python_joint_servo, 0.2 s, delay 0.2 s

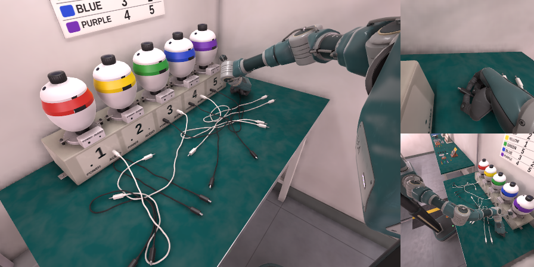R joints 61 64 -90 55 -133 73 -25, 478 -681 -3, 31 -34 -89, -72 -69 0, 3, tips 18 33 106, 19 57 107, 6 43 74, -10 40 66, -21 39 59. Torso joints 701. Base. Camera 221 305 538, 34 -70 -62, -91 -41 -3
arm.servo_j([1.063, 1.110, -1.573, 0.954, -2.315, 1.280, -0.436])
arm.gripper.move(0.003)
arm.move_thumb(0.018, 0.033, 0.106)
arm.move_index(0.019, 0.057, 0.107)
arm.move_middle(0.006, 0.043, 0.074)
arm.move_ring(-0.010, 0.040, 0.066)
arm.move_little(-0.021, 0.039, 0.059)
torso.move(0.701)
base.move(0.000, 0.000, 0.000)

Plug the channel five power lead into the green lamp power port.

arm.servo_j([1.089, 1.140, -1.567, 1.001, -2.320, 1.313, -0.445])
arm.gripper.move(0.000)
arm.move_thumb(0.018, 0.044, 0.101)
arm.move_index(0.021, 0.047, 0.102)
arm.move_middle(0.006, 0.044, 0.068)
arm.move_ring(-0.010, 0.040, 0.060)
arm.move_little(-0.020, 0.040, 0.055)
